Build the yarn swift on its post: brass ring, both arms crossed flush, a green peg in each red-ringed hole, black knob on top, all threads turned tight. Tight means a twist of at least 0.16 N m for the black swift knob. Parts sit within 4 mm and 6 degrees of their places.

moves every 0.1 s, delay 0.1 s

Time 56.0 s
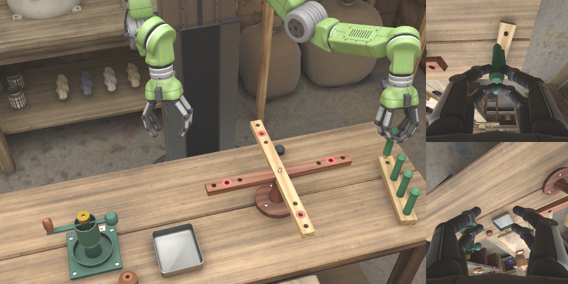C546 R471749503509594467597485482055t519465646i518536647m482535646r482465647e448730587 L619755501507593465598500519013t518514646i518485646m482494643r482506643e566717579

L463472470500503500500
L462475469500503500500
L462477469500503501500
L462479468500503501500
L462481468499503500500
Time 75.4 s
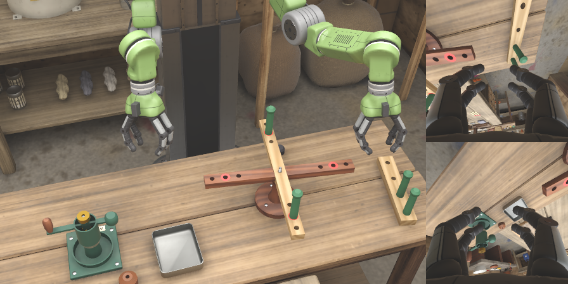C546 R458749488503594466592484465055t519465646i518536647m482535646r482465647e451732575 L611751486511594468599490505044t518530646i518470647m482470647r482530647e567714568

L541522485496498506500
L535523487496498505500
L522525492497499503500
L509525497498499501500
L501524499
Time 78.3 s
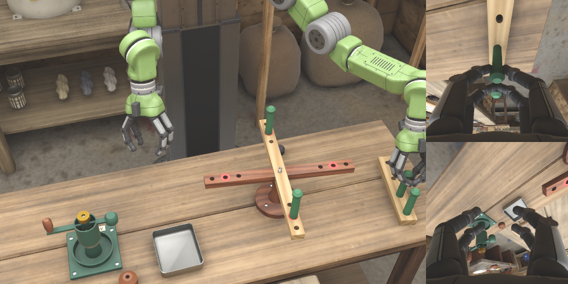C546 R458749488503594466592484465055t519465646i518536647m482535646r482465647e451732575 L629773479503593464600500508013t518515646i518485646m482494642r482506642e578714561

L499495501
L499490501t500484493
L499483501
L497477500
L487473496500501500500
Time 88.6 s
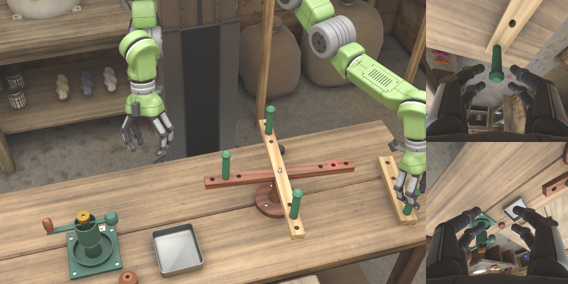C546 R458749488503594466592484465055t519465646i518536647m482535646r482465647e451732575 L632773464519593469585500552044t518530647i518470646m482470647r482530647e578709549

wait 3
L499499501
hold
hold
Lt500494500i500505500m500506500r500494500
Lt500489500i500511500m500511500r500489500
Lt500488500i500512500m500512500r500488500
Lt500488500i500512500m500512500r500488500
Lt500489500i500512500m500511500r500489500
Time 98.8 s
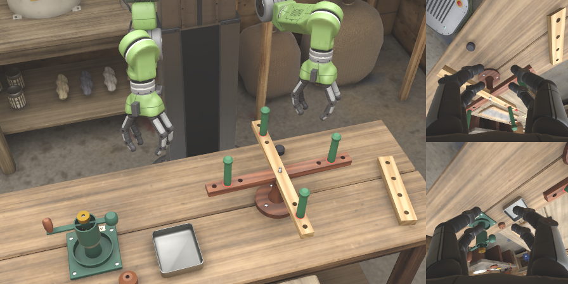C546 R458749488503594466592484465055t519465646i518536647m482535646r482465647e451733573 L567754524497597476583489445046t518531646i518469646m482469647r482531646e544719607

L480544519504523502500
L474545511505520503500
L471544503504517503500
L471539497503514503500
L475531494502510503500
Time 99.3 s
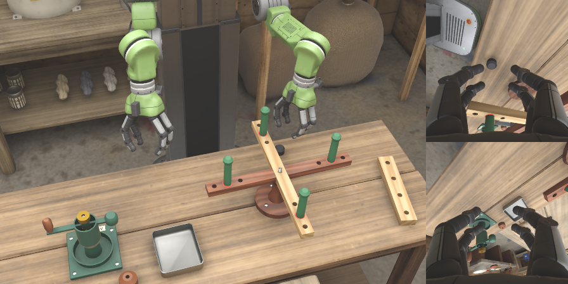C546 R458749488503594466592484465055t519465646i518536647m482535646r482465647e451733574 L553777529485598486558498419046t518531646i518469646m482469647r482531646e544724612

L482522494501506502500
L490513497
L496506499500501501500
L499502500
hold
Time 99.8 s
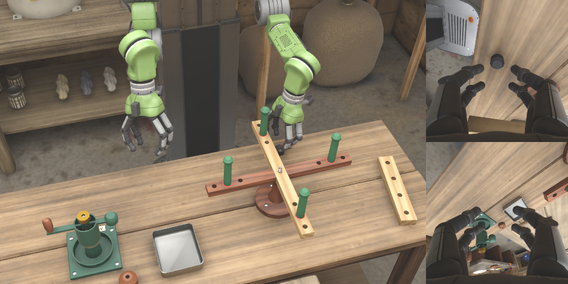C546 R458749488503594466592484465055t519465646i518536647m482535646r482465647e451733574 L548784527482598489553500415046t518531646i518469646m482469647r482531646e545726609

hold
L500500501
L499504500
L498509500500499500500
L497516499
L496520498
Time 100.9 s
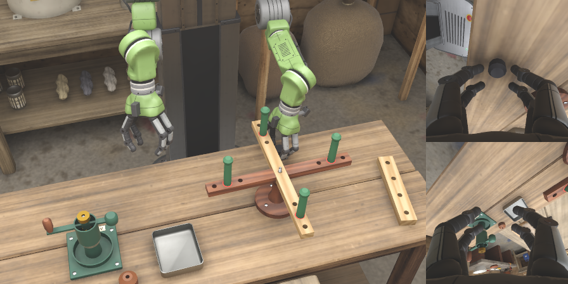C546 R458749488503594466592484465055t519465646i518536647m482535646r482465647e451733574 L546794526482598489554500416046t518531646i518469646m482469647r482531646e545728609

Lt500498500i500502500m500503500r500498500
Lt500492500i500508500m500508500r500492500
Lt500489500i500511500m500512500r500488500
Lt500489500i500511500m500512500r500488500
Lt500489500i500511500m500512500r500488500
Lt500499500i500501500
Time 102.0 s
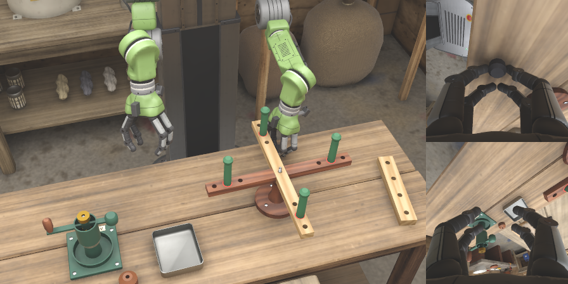C546 R458749488503594466592484465055t519465646i518536647m482535646r482465647e451733574 L546794526482598489554500416026t518521646i518479646m482494642r482506642e545728609

L507486501500497500500m500509496
L515481500500493499500
L526477495502483498500
L534476490503474498500
L533475486503469498500
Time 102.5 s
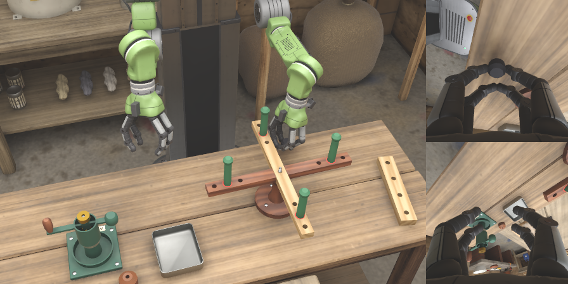C546 R458749488503594466592484465055t519465646i518536647m482535646r482465647e451733574 L555785524486598487568500427025t518520646i518478647m482494642r482506642e545727606

L527476484502467498500
L519477483502466499500
L513478483502466500500
L507479483501466501500
L503479482501466501500
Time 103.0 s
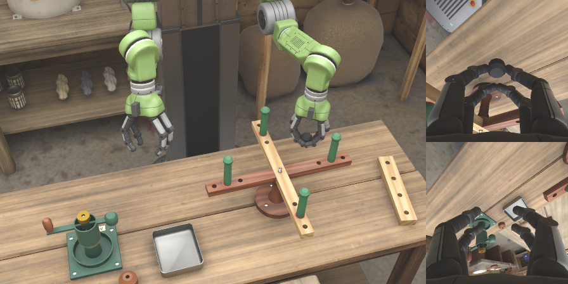C546 R458749488503594466592484465055t519465646i518536647m482535646r482465647e451733574 L567773515496599486598501481025t518520646i518478647m482494642r482506642e548726596

L499479482501467501500
L495480482501467501500
L492481482500466501500
L490480481500466501500
L488481481501466501500
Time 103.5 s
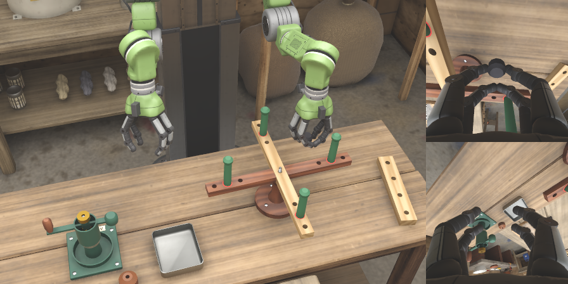C546 R458749488503594466592484465055t519465646i518536647m482535646r482465647e451733574 L565762505503599486590503543025t518520646i518478647m482494642r482506642e549724584

L486481481501466501500
L485482481500466501500
L484483481500467500500
L483485481501467499500i500525490
Re500501500 L483486481501467498500e492480472
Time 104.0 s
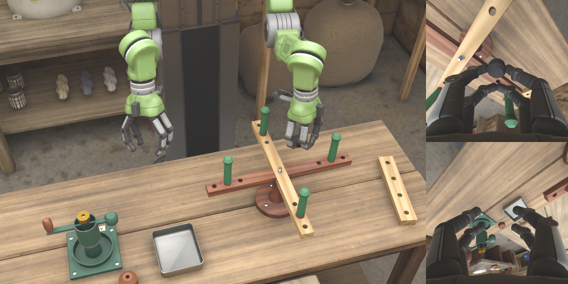C546 R458749488503594466592484465055t519465646i518536647m482535646r482465647e451733574 L557753494510599492548503588025t518520646i518478647m482494642r482506642e547718569

Re500502499 L484489481501467496500e491476474
L485492482500468495500
L489501485500473495500
L493508489500479496500
L497510494500487498500
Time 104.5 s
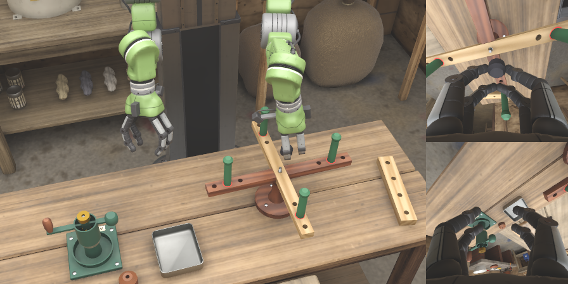C546 R458749488503594466592484465055t519465646i518536647m482535646r482465647e451733573 L550750484520598502493499600025t518520646i518478646m482494642r482506642e543711556

L499508499
L501504502499499500500
hold
hold
hold
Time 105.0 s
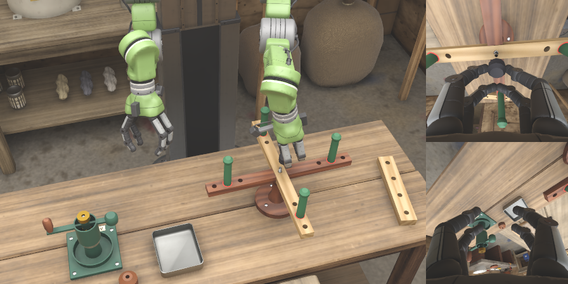C546 R458749488503594466592484465055t519465646i518536647m482535646r482465647e451733574 L550753484521598503485500599025t518520646i518478646m482494642r482506642e543713556

hold
L498502500
L496505499
L495509500500500501500
L496512500
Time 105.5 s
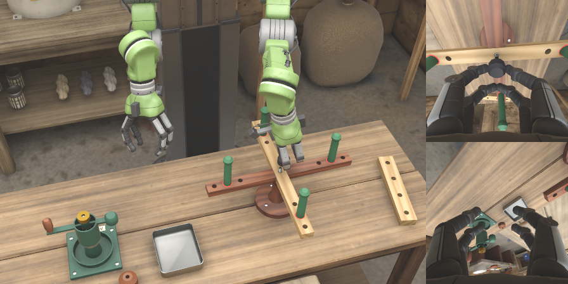C546 R458749488503594466592484465055t519465646i518536647m482535646r482465647e451733573 L548756483520598504485499599025t518520646i518478646m482494642r482506642e542714555

L498512500
L499511501
L500509502
L501505501
hold
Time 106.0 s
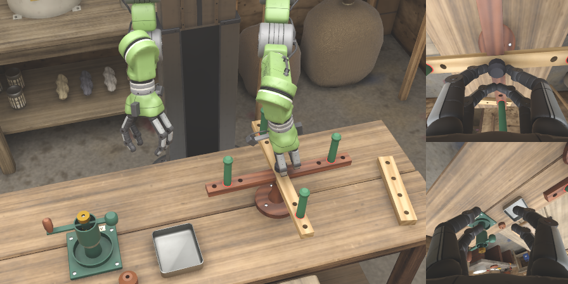C546 R458749488503594466592484465055t519465646i518536647m482535646r482465647e451733573 L547761483520598503485500599025t518520647i518479646m482494642r482506642e542716555

L501502501
hold
hold
L501502500500508500500
L501502499500515500500
L501502499500519500500
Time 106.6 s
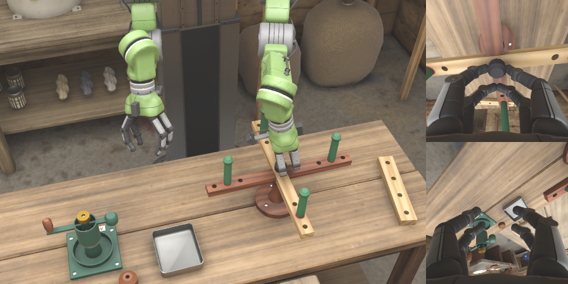C546 R458749488503594466592484465055t519465646i518536647m482535646r482465647e451733573 L548761482520598501496500600025t519520647i518479646m482494642r482506642e542717556

L500502499500519500500
L500502499500519500500
L500502499500519500500
L500502499500517499500
L500502499500514499500
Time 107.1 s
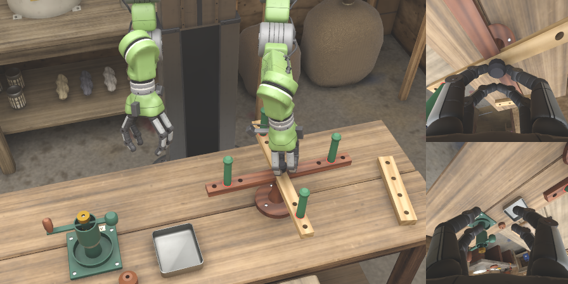C546 R458749488503594466592484465055t519465646i518536647m482535646r482465647e451733573 L547761481519598494530500595025t519520646i518479646m482494642r482506642e543718559

L500502500500508500500
L500502501500503500500
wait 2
Lt500491497i500513496m500505498r500495498
Lt500499500i500501500m500501500r500499500
Lt500501500i500499500m500499500r500501500
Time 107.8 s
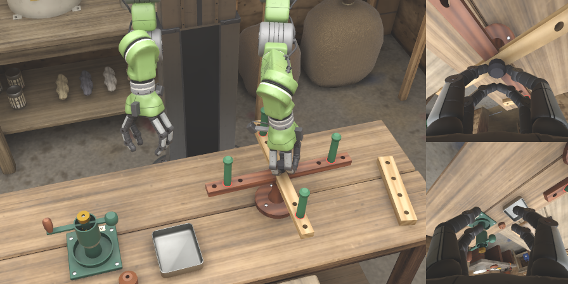C546 R458749488503594466592484465055t519465646i518536647m482535646r482465647e451733573 L547761480518598493537500593026t519521647i518478646m482494643r482506642e543718559

Lt500501500i500498500m500498500r500502500
Lt500502500i500498500m500498500r500502500
Lt500502500i500498500m500497500r500503500
Lt500507499i500493500m500486502r500514502
Lt500506500i500495500m500484503r500516503
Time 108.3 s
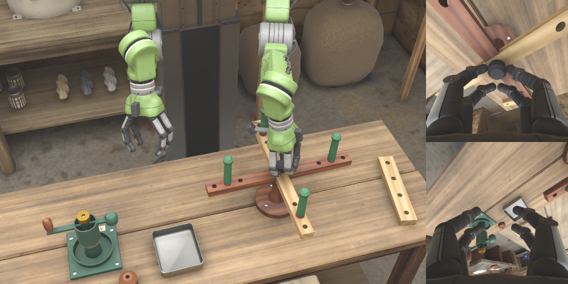C546 R458749488503594466592484465055t519465646i518536647m482535646r482465647e451733573 L547761480518598493537500593034t518525647i518475647m482489643r482511643e543719559

L501499501t500503500i500497500m500485503r500515503
Li500501500m500491502r500509502
L501499501501500502500i500501500m500495501
L501500501501499504500t500499500
L502500501502494507500r500502501
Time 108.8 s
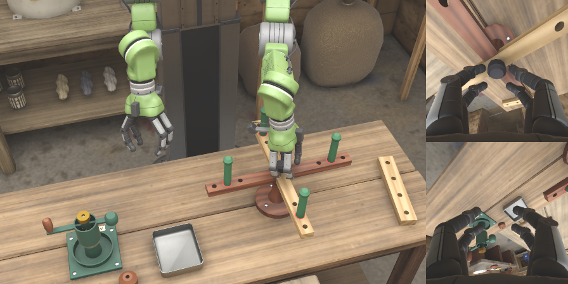C546 R458749488503594466592484465055t519465646i518536647m482535646r482465647e451733573 L548761480516599494536500593039t518528647i518472647m482474646r482526646e543718559

L502500503502485511500
L502499504501474511500
L502499506501463509500
L501499507501461506500
L500499506500467502500
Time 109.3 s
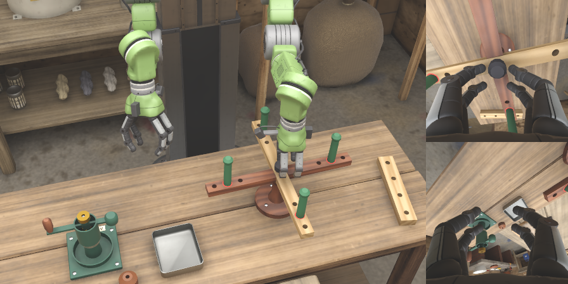C546 R458749488503594466592484465055t519465646i518536647m482535646r482465647e451733573 L548761482500600500486500599039t518527647i518472647m482473646r482528647e547719557

L499499505500478500500
L499499503500490500500
hold
hold
Lt500497500i500503500m500502500r500496500
Lt500491500i500508500m500508500r500491500
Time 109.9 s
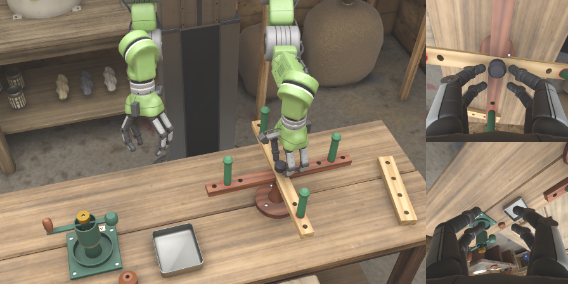C546 R458749488503594466592484465055t519465646i518536647m482535646r482465647e451733573 L548761483500600500466500594039t518527647i518472647m482473646r482528647e547720558

Lt500498500i500502500m500502500r500497499
Lt500493498i500510498m500510498r500490497
Lt500499500i500503500m500503500r500496500
Lt500499500i500501500m500504500
Lm500500501r500501501
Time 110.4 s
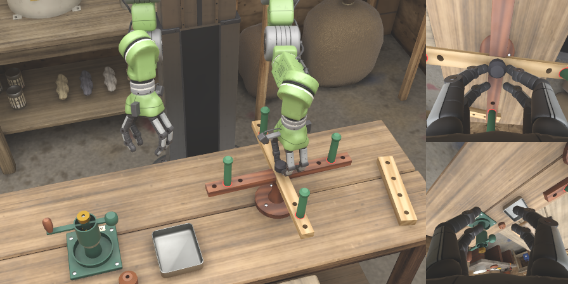C546 R458749488503594466592484465055t519465646i518536647m482535646r482465647e451733573 L548761483500600500466500594028t518522647i518478647m482481646r482518646e547720558

Lt500493498i500510497m500507498r500493497
Lt500487495i500519493m500515494r500485493
Lt500483494i500524491m500520491r500480491
L500499500500504500500m500515493
L500499497500524500500t500483494i500524491m500510496r500491497
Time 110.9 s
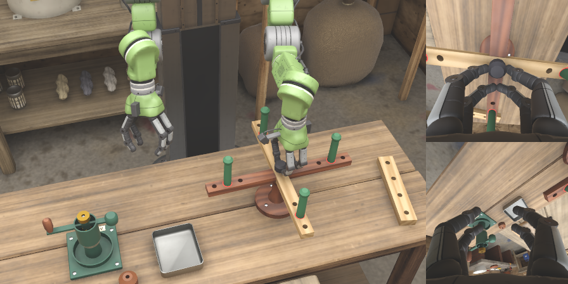C546 R458749488503594466592484465055t519465646i518536647m482535646r482465647e451733573 L548762483500600500468500595024t518520646i518480646m482494641r482506641e547720558

L501499493500547500500
L499499492500558500500
L497499492500560500500r500491496
Re500501499 L495499493500560501500e499487495
L493499494500559501500
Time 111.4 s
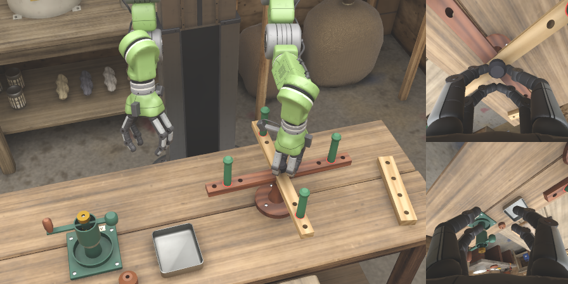C546 R458749488503594466592484465055t519465646i518536647m482535646r482465647e451734573 L547762479500600501563500578024t519520646i518480646m482494642r482506642e547715554

L492499496499559500500
L491499498499560500500
L490499500500560500500
L490499502500560500500
L491499504500560500500
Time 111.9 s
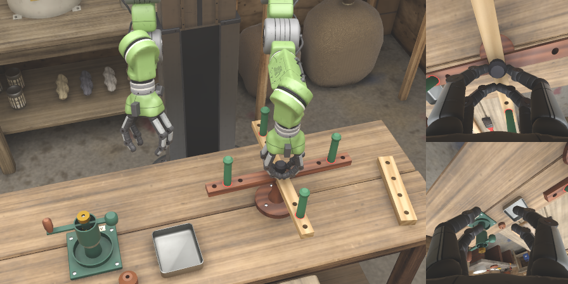C546 R458749488503594466592484465055t519465646i518536647m482535646r482465647e451734573 L542762477500600500598500478024t519520647i518480646m482494642r482506642e545711554

L492499506500560500500
L493499508500559500500
Re500501499 L495499509500560501500e499491507
L497499510500560501500
L499500510500560500500
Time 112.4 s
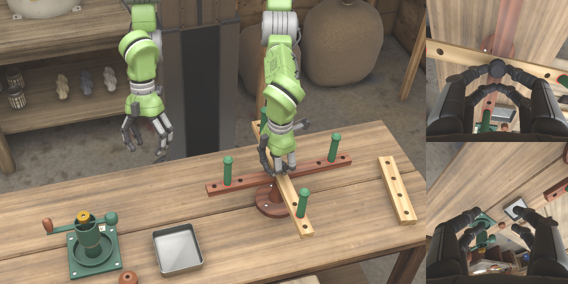C546 R458749488503594466592484465055t519465646i518536647m482535646r482465647e451734573 L539762481500600500523500403024t519520647i518480646m482494642r482506642e544707558

L501500510500560500500
L503499510500560500500
L505499509500559500500
L506500508500560500500
L508499506500560500500
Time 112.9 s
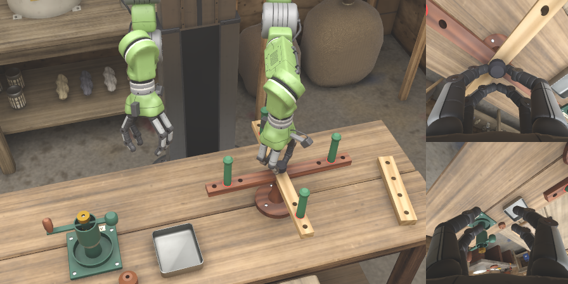C546 R458749488503594466592484465055t519465646i518536647m482535646r482465647e451734573 L540762485500600500423500436024t519520646i518480646m482494642r482506642e544704562

L509499504500560500500
L509500502500560500500t500484494i500522491m500508497r500492497
L509500500500556500500
Re500501499 L506499500500536500500e502490499
hold
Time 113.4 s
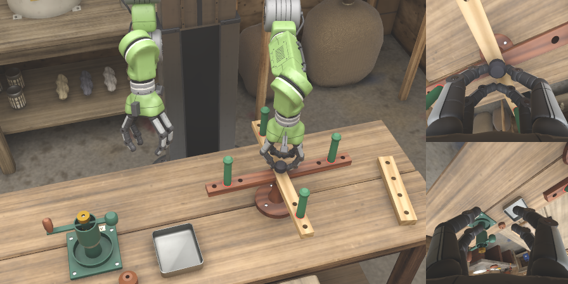C546 R458749488503594466592484465055t519465646i518536647m482535646r482465647e451734573 L545762486500600500404500528024t519520647i518480646m482494643r482506642e546699563

Lt500485494i500521492m500507496r500494497
Li500520492
Lt500489496i500515495m500505498r500496498
Lt500496499i500505499m500502500r500498500
Lt500501500i500499500m500499500r500501500
Lt500501500i500499500m500499500r500501500
Lt500502500i500498500m500498500r500502500
L500500501t500502500i500498500m500498500r500502500
Lt500505500i500495500m500492501r500508501
Lt500506500i500494500m500485503r500515503
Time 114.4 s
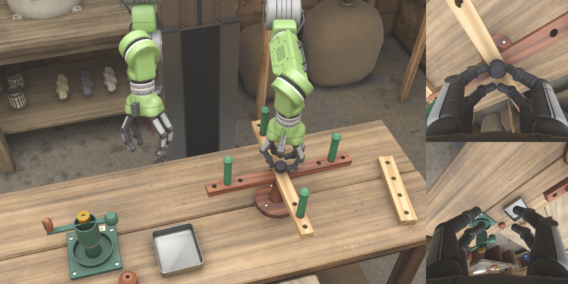C546 R458749488503594466592484465055t519465646i518536647m482535646r482465647e451734573 L545762486500600500404500529031t519524647i518477647m482491643r482508643e546699563

Lt500504500i500497500m500485503r500516503
Lt500501500m500488503r500513503
Lm500493501
hold
L499499501500496500500m500498500r500502500
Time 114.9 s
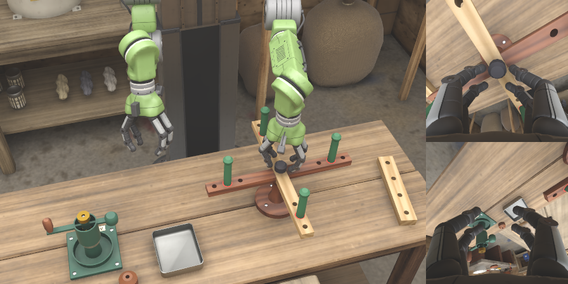C546 R458749488503594466592484465055t519465646i518536647m482535646r482465647e451734573 L545762486500600500404500529039t519528647i518473647m482474647r482526647e546699563

L496499501500476500500
L493500501499454500500
L491500500499442500500
L491500499500440500500
L492499496500440500500
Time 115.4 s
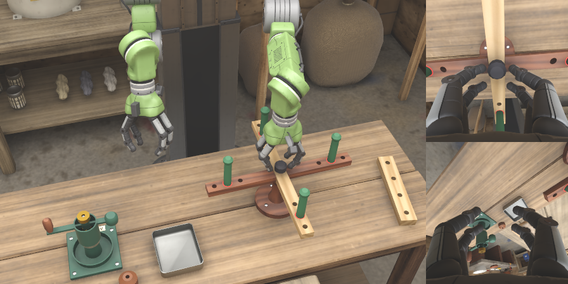C546 R458749488503594466592484465055t519465646i518536647m482535646r482465647e451734573 L541762486500600500408500461039t519528647i518473647m482473646r482527646e545703563

L494499495500440500500
L496499494500440500500
L497499493500440500500
L499499492500440500500
L501499492499441500500
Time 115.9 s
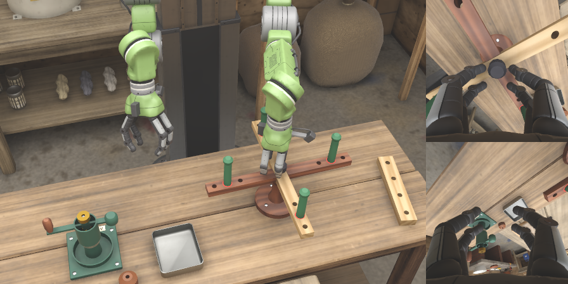C546 R458749488503594466592484465055t519465646i518536647m482535646r482465647e451734573 L539762482500600501494501400039t519528647i518473647m482473646r482527646e544707558

L503499493499440500500
L505500494500440500500
L507500495500440500500e502503491
L508499496500440500500e503503494
Re500498500 L509499497500441500500e503505495
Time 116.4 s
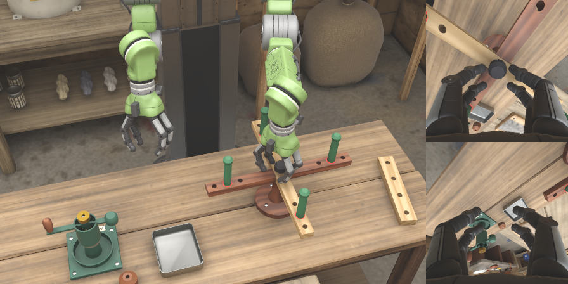C546 R458749488503594466592484465055t519465646i518536647m482535646r482465647e451734573 L541762478500600500587500451039t519528647i518473647m482473646r482527646e545710554

L509499500500441500500e503507497
L509499502500440500500e503506500
L509500505500440500500
L508499506500440500500
L506499507500440500500
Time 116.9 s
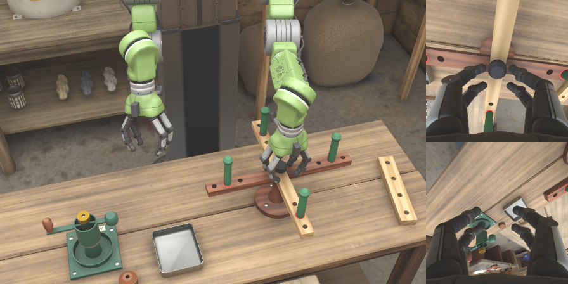C546 R458749488503594466592484465055t519465646i518536647m482535646r482465647e451734573 L546762478500600500583500556039t519528647i518473647m482473646r482527646e546714554

L505500508500440500500
L504500509500440500500
L502499510500441500500
L500499510500445500500
L499499507500465500500
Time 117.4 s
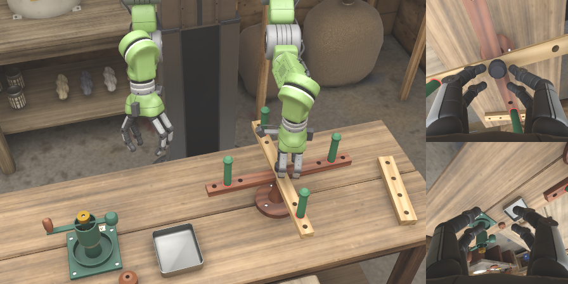C546 R458749488503594466592484465055t519465646i518536647m482535646r482465647e451734573 L548762482500600500486500599039t519528647i518473647m482473646r482527646e547720558

L499500503500487500500
hold
hold
Lt500496499i500504499m500503500r500498500
Lt500491500i500506500m500508500r500492500
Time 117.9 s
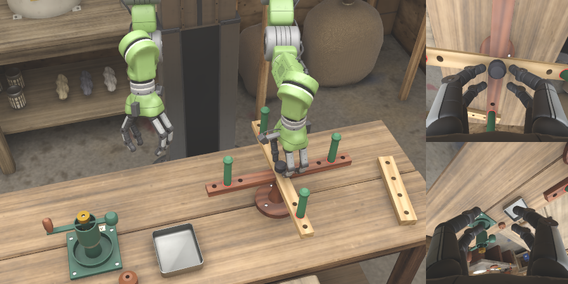C546 R458749488503594466592484465055t519465646i518536647m482535646r482465647e451734573 L547762483500600500466500594038t519527647i518473647m482473646r482527646e547720558

Lt500489500m500510500r500489500
L500499501t500495500i500505500m500505500r500495500
Lt500500499i500505500m500504500r500495500
Lt500495498i500507498m500504498r500496498
Lt500488496i500515495m500513495r500487495
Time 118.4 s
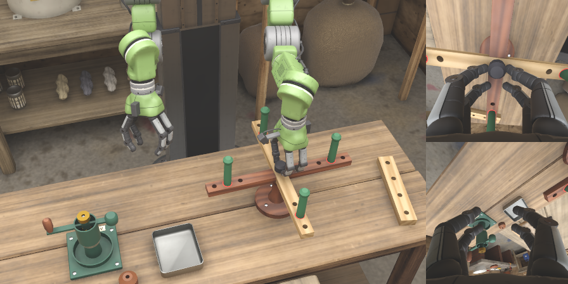C546 R458749488503594466592484465055t519465646i518536647m482535646r482465647e451734573 L547762483500600500466500594027t519521647i518479647m482482646r482518646e547720558

Lt500481493i500522490m500520491r500480491
L500499501500504500500t500481493i500523490m500518492
L501499497500524500500t500481493i500523490m500511495r500489495
L501499493500547500500
L500499492500558500500t500483493i500523491m500508497r500492497
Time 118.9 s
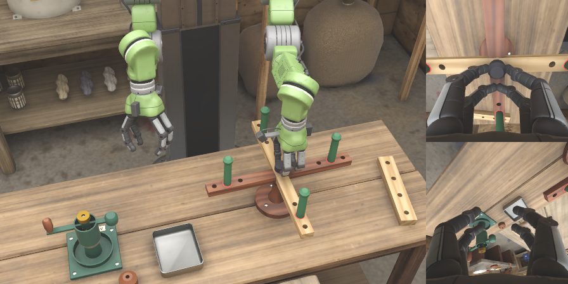C546 R458749488503594466592484465055t519465646i518536647m482535646r482465647e451734573 L548762482500600500501500600024t519519647i518480646m482494641r482506641e547719556

L498499492500560500500i500522491
Re500501499 L496499492499559500500e498487495
Re500497501 L494499493499559500500t499484494i500521492m500507497r500494497e499492498
L492499495500560500500i500520492m500506497
L491499496500560500500t499485495i500519493m500505498r500495498
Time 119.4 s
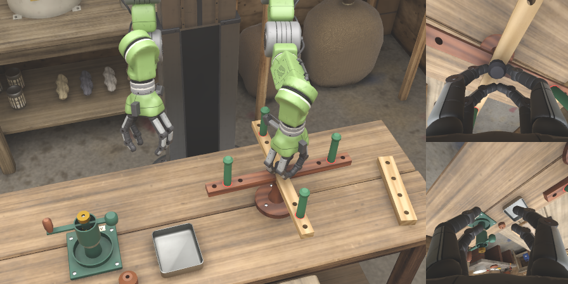C546 R458749488503594466592484465055t519465646i518536647m482535646r482465647e451733573 L545762478500600500590500543024t519519647i518480646m482494642r482506642e546713554

L491499498500560500500
L491499501500560501500i500518493m500504498r500496498
L491499503500560501500
L491499504499560500500t500487495i500517494m500503499r500497499
L492499506499560500500m500502499r500498499
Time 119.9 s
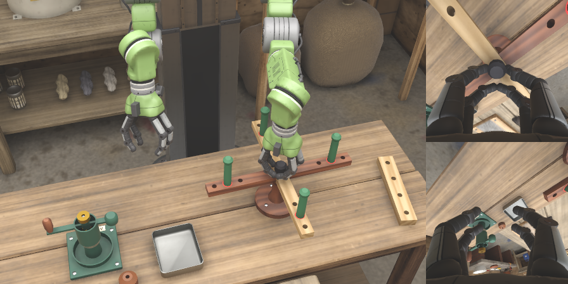C546 R458749488503594466592484465055t519465646i518536647m482535646r482465647e451733573 L541762478500600500578500438024t519519647i518479647m482494642r482507642e544710555

L493499508500560500500t500488496i500517495
L495499509500560500500t500489496i500516494m500501499r500498499
L497499510500560501500r500499499
L500499511500559501500i500516495m500501500r500499500
L502499511500560500500
